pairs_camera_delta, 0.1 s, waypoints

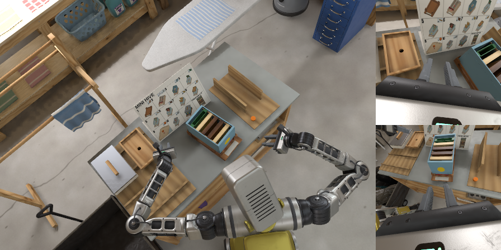R 374 76 1452, -59 5 81, 37 -87 33, 27. L -122 112 1613, -6 -40 92, 96 -26 -5, 30. Base. Camera 2486, -16 -42 -89

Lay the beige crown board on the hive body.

R: position x=+0 y=+0 z=+0 rotation rx=-0.1 ry=+0.1 rz=-0.3 | L: position x=-65 y=-11 z=+86 rotation rx=-2.5 ry=-6.0 rz=-13.1 | base forward=+0 left=+0 turn_left=+0.0
